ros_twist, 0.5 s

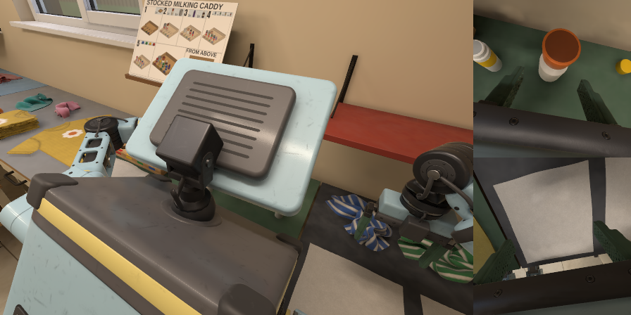R 373 -327 204, 0 0 -100, 0 -100 0, 110. L 650 270 83, 64 0 -77, -1 -100 0, 76. Base. Camera -35 -173 607, 72 39 -57, 50 -86 5

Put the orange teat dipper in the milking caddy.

right_twist: {linear: {x: 0.000, y: 0.000, z: 0.000}, angular: {x: 0.00, y: 0.00, z: 0.00}}
right_gripper: {position: 0.110}
left_twist: {linear: {x: 0.034, y: 0.000, z: -0.030}, angular: {x: 0.00, y: 0.00, z: 0.00}}
left_gripper: {position: 0.069}
cmd_vel: {linear: {x: 0.000, y: 0.000}, angular: {z: 0.000}}
